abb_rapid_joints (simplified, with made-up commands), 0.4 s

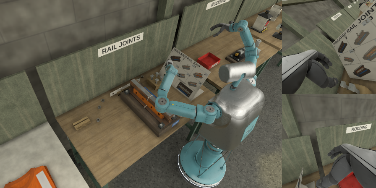R joints 127 62 -60 96 79 -93 87, 549 -332 481, 45 54 -71, 77 -64 0, 83, tips 15 -2 124, 24 96 125, 6 96 125. L joints 96 40 -72 104 58 -47 26, 627 69 235, 41 -22 -89, -64 63 -45, 42, tips 15 -18 125, 24 -75 125, 6 -75 125. Torso joints 212. Base. Camera -173 1143 1329, 48 -48 -74, -64 -76 8
T_ROB_R: MoveAbsJ [127.1,61.6,-59.6,96.0,78.5,-92.8,87.2], v10, fine, tool0;
T_ROB_R: g_MoveTo 82.7;
T_ROB_R: Set_thumb [15.0,-1.9,124.1];
T_ROB_R: Set_index [23.7,95.7,125.4];
T_ROB_R: Set_middle [6.5,95.9,125.3];
T_ROB_L: MoveAbsJ [96.5,40.3,-72.0,104.0,58.4,-47.4,25.9], v10, fine, tool0;
T_ROB_L: g_MoveTo 41.7;
T_ROB_L: Set_thumb [15.3,-18.4,124.5];
T_ROB_L: Set_index [23.7,-75.3,125.5];
T_ROB_L: Set_middle [6.5,-74.9,125.0];
Set_torso [212.0];
Set_base [0.0,0.0,0.0];

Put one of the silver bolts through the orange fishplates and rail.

T_ROB_R: Set_thumb [14.8,-1.7,124.1];
T_ROB_R: Set_middle [6.4,95.7,125.5];
T_ROB_L: MoveAbsJ [103.4,25.1,-77.5,85.2,50.8,-71.7,37.8], v200, fine, tool0;
T_ROB_L: g_MoveTo 41.8;
T_ROB_L: Set_thumb [15.2,-17.8,124.8];
T_ROB_L: Set_index [23.9,-74.8,125.5];
T_ROB_L: Set_middle [6.5,-74.6,125.1];
Set_base [0.0,0.1,0.0];
